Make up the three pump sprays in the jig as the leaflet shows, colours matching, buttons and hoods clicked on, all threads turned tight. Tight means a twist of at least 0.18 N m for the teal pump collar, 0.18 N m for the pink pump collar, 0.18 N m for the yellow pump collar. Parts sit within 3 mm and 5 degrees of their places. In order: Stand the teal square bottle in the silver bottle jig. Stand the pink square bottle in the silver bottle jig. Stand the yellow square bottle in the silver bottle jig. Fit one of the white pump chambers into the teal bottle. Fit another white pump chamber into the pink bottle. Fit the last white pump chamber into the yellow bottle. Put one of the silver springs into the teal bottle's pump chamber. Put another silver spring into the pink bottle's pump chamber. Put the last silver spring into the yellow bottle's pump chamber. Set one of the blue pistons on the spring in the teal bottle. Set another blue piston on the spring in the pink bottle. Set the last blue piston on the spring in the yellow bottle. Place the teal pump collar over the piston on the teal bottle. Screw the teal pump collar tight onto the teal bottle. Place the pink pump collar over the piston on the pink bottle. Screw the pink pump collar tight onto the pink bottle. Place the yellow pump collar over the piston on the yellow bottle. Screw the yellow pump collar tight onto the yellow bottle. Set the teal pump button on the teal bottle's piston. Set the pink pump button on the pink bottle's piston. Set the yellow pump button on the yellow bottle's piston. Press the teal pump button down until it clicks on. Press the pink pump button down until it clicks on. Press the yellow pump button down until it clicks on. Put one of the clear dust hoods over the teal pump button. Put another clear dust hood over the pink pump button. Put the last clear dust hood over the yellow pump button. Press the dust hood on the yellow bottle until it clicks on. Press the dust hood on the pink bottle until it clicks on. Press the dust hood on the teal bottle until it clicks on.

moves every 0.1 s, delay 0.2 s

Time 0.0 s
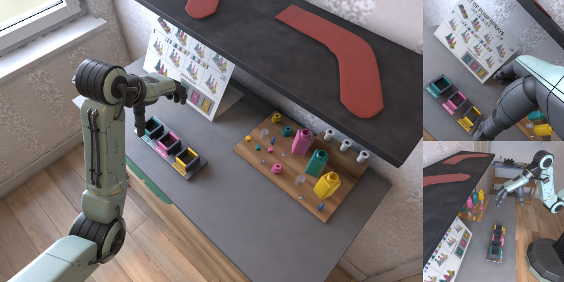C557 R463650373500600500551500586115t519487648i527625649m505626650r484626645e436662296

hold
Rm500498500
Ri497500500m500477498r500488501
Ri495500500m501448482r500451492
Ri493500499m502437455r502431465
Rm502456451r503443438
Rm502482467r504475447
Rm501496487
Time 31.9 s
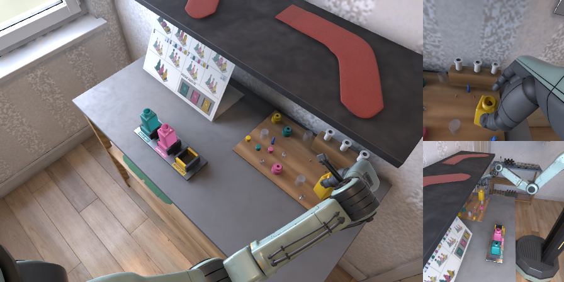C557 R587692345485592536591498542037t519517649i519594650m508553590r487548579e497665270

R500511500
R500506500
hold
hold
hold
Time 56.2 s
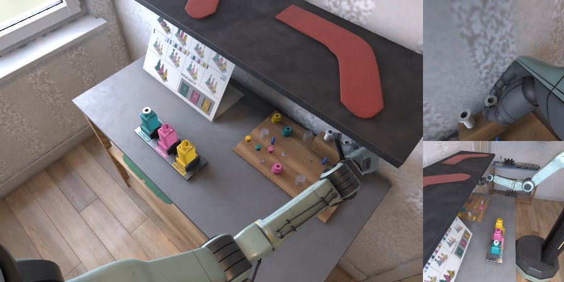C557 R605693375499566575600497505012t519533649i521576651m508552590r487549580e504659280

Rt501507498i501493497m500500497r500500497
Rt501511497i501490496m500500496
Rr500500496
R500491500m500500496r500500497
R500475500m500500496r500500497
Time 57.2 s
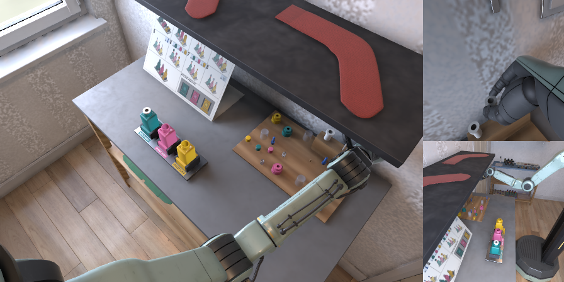C557 R603675375499566575600497504010t520534649i521573650m508553580r487550571e504659280

R452497505
R447499505m500501498r500501498
R446500505
R446500506
R447500506
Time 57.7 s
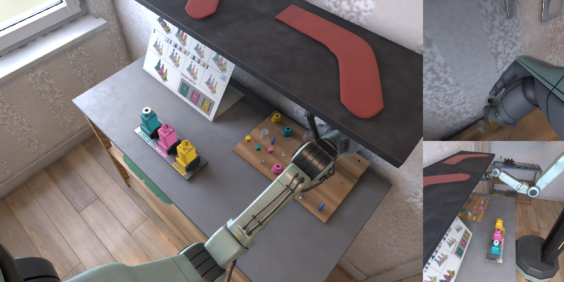C557 R578673377500566575600496504010t520534648i521574650m508554576r487551568e487668276

R446499506
R446497506
R447495506
R447495506
R447495506
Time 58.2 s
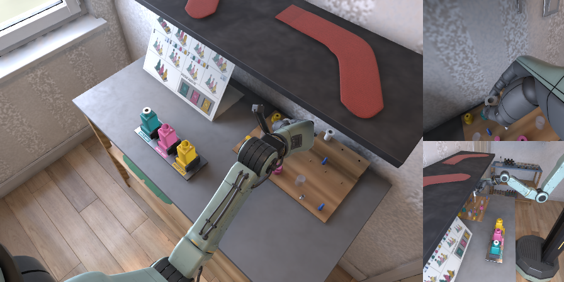C557 R548671380500566575600496504011t520534648i521574650m508554576r487551568e472673270

R447494507
R446494507
R446494507
R447494507
R447494506
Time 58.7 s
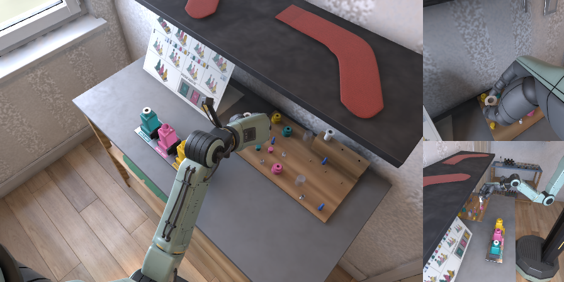C557 R522668383500566575600496504011t520534648i521574650m508554576r487551568e464675266

R446494506
R446494507
R446494507
R446494507
R446496507
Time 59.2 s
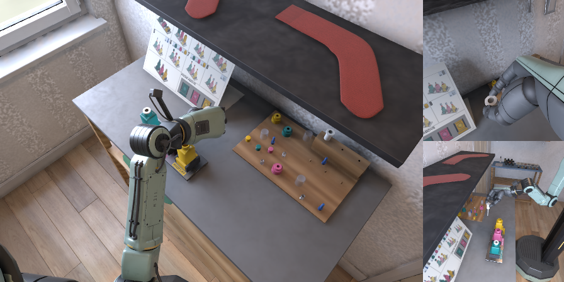C557 R493664386500566575600496504011t520534648i521574650m508554576r487551568e457675265

R446497507
R451500507
R459503506
R472504504
R488502502t500507499i501494499
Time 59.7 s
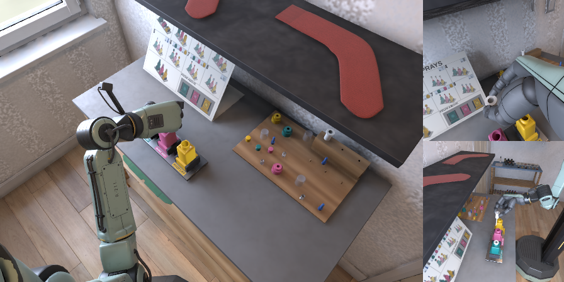C557 R463663389500566575600496504011t520534648i521574650m508554576r487551568e450674271

Rt500506499i501495499
Rt500505499i501496499m500500502r500500501
Rm500499503r500499502
R501501500499499500500m500499503r500499503
R502502501497499500500m500500502
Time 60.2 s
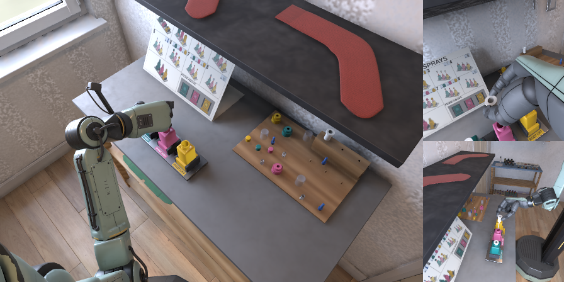C557 R460663390499566575600497504011t520534649i521575650m508553578r487551569e449674271

R502504502497500501500
R501508501
R500513500
R500519499
R500522500
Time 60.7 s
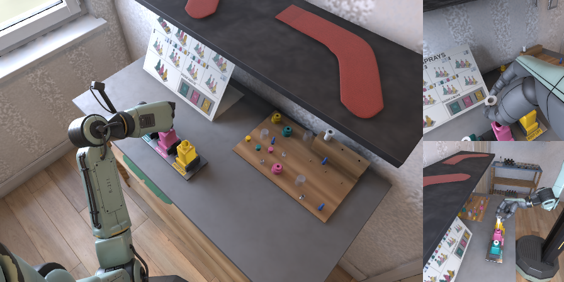C557 R461666390498568573600498505011t520534649i521575650m508553580r487550571e449674272

R500523500
R500522500
R500518500
R500514499
R500512499
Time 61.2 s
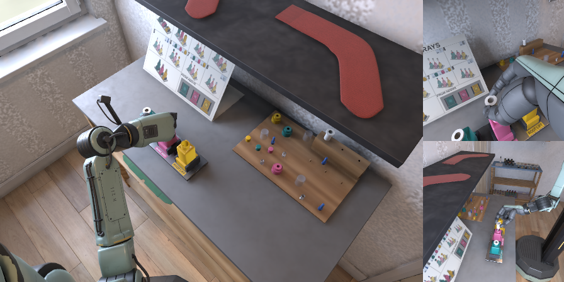C557 R461679390498568573600498505011t520534649i521575650m508553580r487550571e451675266

R500512500
R500514500
R500515500
R500513500
R500510499
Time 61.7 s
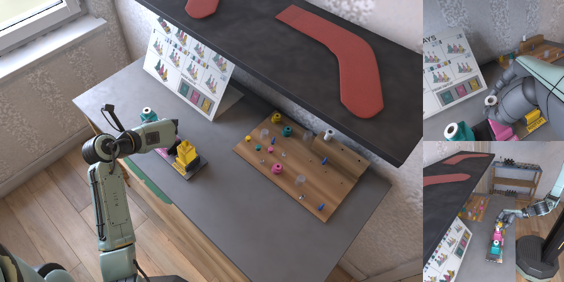C557 R461686390498568573600498505011t520534649i521575650m508553580r487550571e451676264

R500507499
R500504500
hold
Ri500495499m500500501
Rt500506499i500494499m500499500
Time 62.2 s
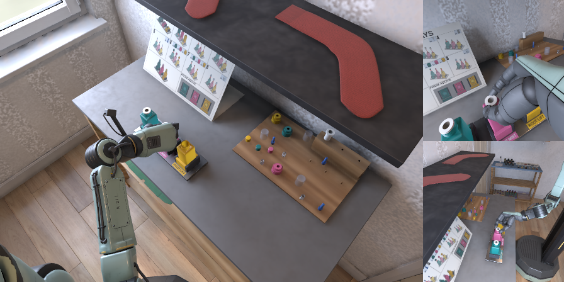C557 R461689390498568573600498505011t520534649i521575650m508553580r487550571e452676263

Rt500507498i501493498m500500499r500501499
Rt500504499i501496499r500500499
R500502500t500499500i500501500m500501500r500499500
Rm500500501r500499501
R500501500t500499500i500501500
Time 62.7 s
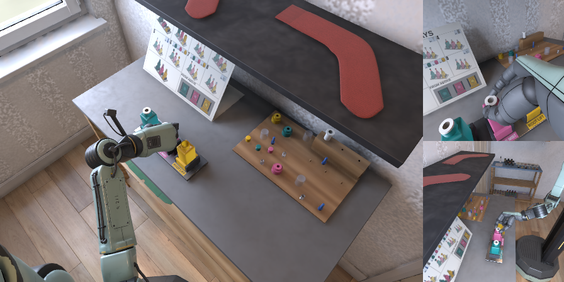C557 R461689390498568573600498505012t520533649i521575650m508553579r487550570e452676263

Rt500499500i500501500
R500499500t500499500i500501500
R503493500t500495500i499505500
R509482499t500493500i499508500m500500503r500499504
R522479498500501500500t500495500m500501504r500499506
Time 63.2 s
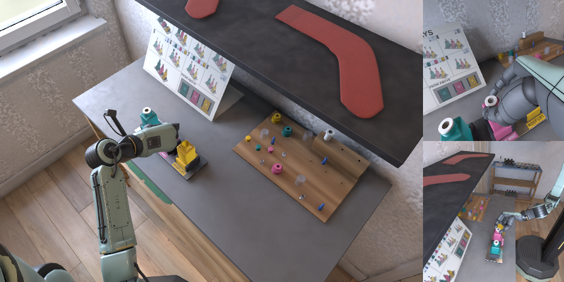C557 R461689390498568573600498505016t520531649i521578650m508553580r487550571e452676263

R538485497500503499500t500499500i499504500m500502504r500499506
R549492496501504499500m500500503r500500504
R554497495501504500500m500500503
R555500495501504500500
R555501496501505500500m500500502r500500501
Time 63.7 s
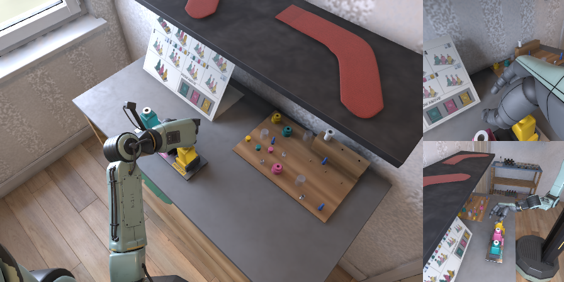C557 R483682388501568573600497501024t520527649i520585650m508554586r487549579e455676262

R554502496500505499500
R554502496500504499500m500499502
R554502496501504499500
R555502496501505499500
R555502496500505500500m499500501
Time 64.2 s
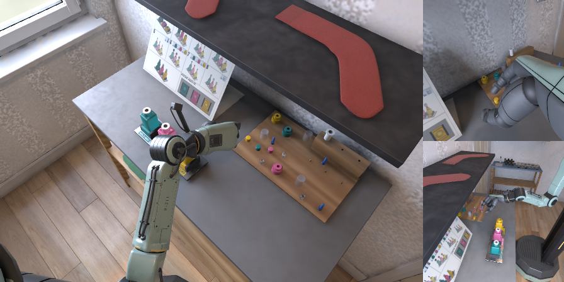C557 R513683386507567574600497494023t520527649i520585650m508553588r487549580e459676264

R554502496500505500500
R554503496501504499500m500500501
R555502496501504499500
R555502496500505499500
R555502496500505499500
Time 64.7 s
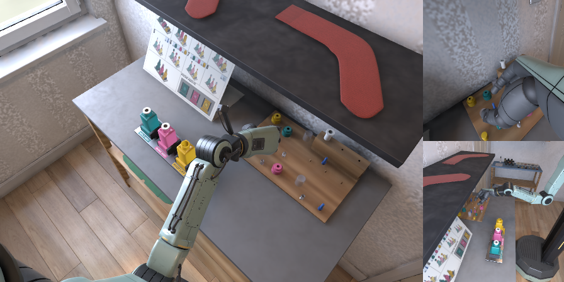C557 R543684384512567573599497486023t520527649i520585650m508552589r487549580e467674270

R554503497501505500500
R554503496500504500500
R555502496500504500500
R555503496501505499500
R550504497500504499500
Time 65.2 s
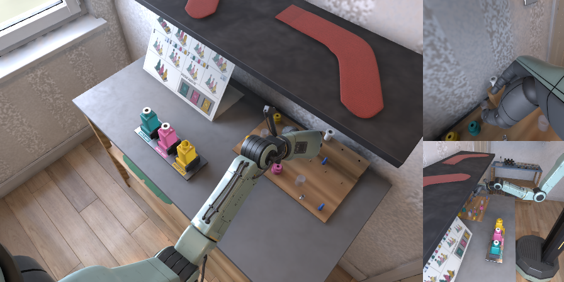C557 R574685381517566573598497479023t520527649i520585650m508552590r487549580e480669278

R541505498
R528503499
R512502499
hold
hold
